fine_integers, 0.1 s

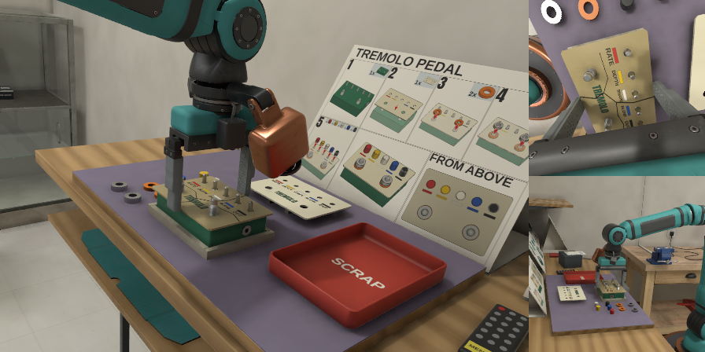R 617 148 67, 0 0 -100, 99 15 0, 103. Camera 354 -377 312, 52 78 -34, 85 -52 11
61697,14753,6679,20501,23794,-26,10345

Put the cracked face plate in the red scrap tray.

61703,14766,6954,20503,23797,-25,9328
